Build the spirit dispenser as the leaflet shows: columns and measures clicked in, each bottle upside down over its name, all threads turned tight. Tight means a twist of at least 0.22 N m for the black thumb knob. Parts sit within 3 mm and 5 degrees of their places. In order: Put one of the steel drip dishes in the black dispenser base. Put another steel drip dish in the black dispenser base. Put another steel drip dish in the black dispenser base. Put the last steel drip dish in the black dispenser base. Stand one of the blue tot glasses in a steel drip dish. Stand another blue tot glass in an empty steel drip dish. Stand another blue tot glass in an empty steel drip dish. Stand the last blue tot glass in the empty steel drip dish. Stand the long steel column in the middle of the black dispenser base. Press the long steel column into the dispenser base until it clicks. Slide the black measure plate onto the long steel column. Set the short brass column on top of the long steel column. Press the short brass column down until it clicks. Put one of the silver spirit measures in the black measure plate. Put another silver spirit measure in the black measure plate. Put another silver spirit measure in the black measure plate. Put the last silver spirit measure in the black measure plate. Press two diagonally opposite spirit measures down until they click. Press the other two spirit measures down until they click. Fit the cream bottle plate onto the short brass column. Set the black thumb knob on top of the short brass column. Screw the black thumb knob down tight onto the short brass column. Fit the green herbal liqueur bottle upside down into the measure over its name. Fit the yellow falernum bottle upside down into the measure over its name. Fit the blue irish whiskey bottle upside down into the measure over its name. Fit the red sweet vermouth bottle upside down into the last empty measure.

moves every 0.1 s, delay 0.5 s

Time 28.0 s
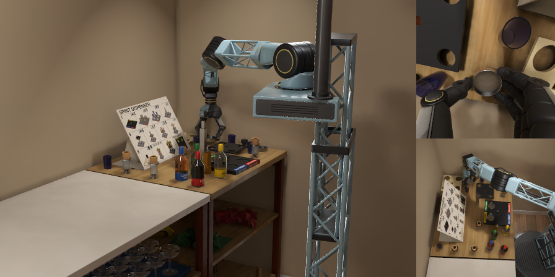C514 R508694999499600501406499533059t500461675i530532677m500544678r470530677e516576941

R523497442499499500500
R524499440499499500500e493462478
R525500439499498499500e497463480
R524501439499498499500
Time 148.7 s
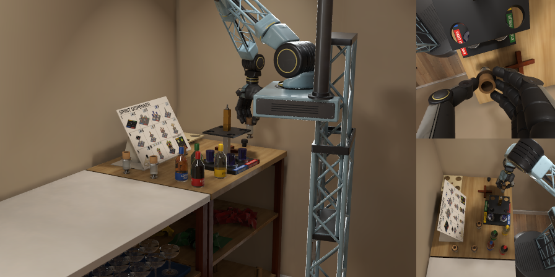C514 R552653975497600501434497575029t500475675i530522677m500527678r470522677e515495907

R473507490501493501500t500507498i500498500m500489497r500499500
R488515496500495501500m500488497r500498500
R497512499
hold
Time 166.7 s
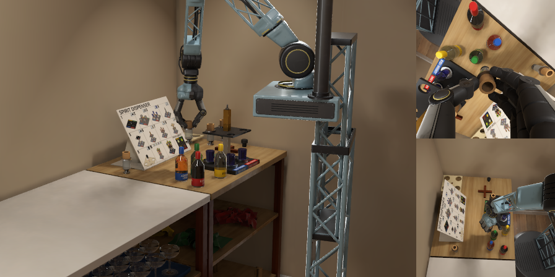C514 R489646912496600500400496499028t500476675i530517677m500527679r470518676e508476856

R547496517499507500500
R532504512500507500500
R518508507500506499500
R507507503
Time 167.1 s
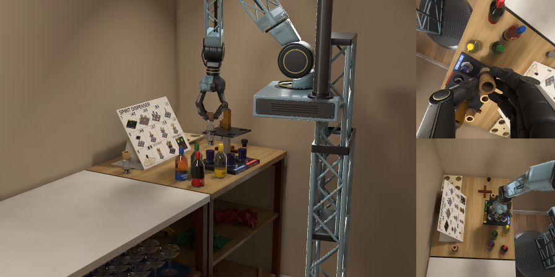C514 R510640919494600500400494508028t500476675i530517677m500527679r470518676e518470863

hold
hold
Rm500488497
hold
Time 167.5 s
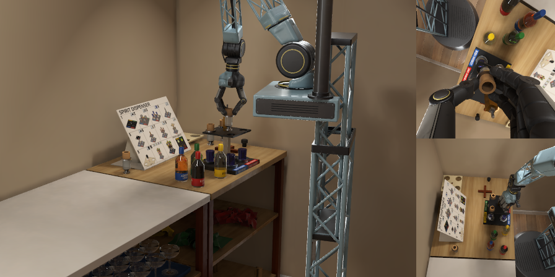C514 R529638926494600500402494518028t500476675i530517677m500527679r470518676e526467872

hold
hold
R500511501500500502500
R499522502500500504500
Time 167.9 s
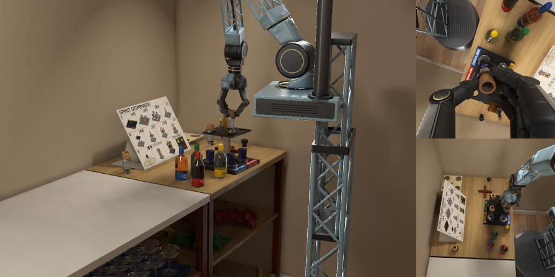C514 R531639927495600500402495520028t500476675i530517677m500527679r470518676e525468874

R500530502
R500530501
R500529498
R500525499
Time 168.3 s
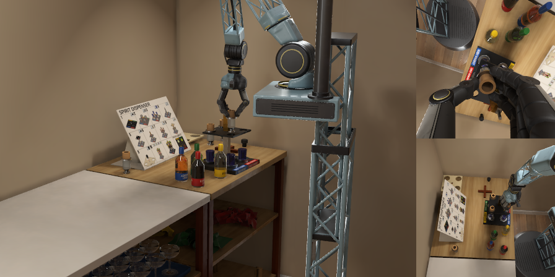C514 R531640927495600500402495520028t500476675i530517677m500527679r470518676e525468874

R501517501
R500509500
R500504499
hold
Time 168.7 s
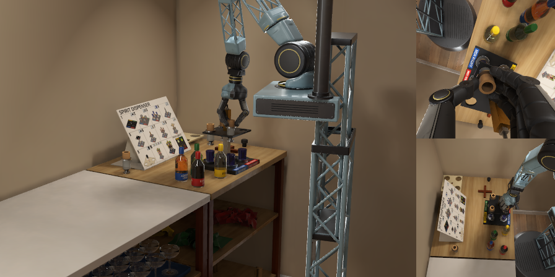C514 R531654927492600500402492520028t500476675i530517677m500527679r470518676e524476890

hold
hold
Rt500505499m500491497
Rt500502500m500497499
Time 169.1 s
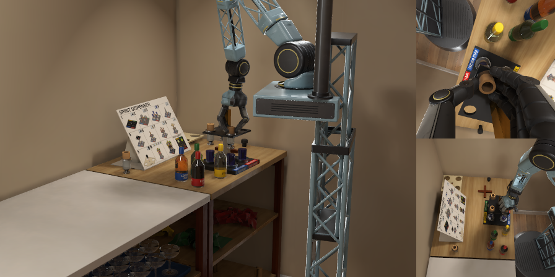C514 R531659927492600500402492520028t500476675i530517677m500527679r470518676e523480895

Rt500499500m500501500
Ri500501500r500501500
Rt500499500i500502500m500501500r500502500
Rt500498500
Rt500496500i500504500m500503500r500504500
Rt500491500i500510501m500506500r500509501
